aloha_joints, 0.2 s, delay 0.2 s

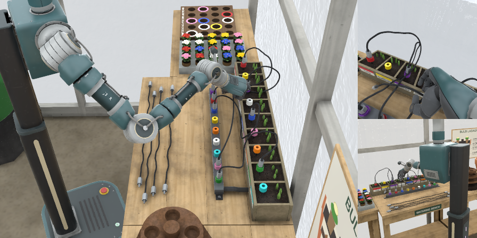R joints 32 34 -25 89 29 -65 54, 659 -213 126, 16 36 -92, 91 -41 0, 14, tips 17 27 106, 17 68 107, 6 44 74, -10 40 66, -22 39 59. Torso joints 762. Base. Camera -40 -1353 1192, 28 69 -67, 92 -40 -3
[0.562, 0.591, -0.438, 1.555, 0.512, -1.136, 0.948, 0.15, 0.017, 0.027, 0.106, 0.017, 0.068, 0.107, 0.006, 0.044, 0.074, -0.010, 0.040, 0.066, -0.022, 0.039, 0.059, 0.762, 0.000, 0.000, 0.000]

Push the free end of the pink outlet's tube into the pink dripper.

[0.558, 0.592, -0.438, 1.562, 0.510, -1.139, 0.952, 0.07, 0.017, 0.032, 0.106, 0.017, 0.061, 0.107, 0.006, 0.043, 0.074, -0.010, 0.040, 0.067, -0.021, 0.039, 0.059, 0.762, 0.000, 0.000, 0.000]
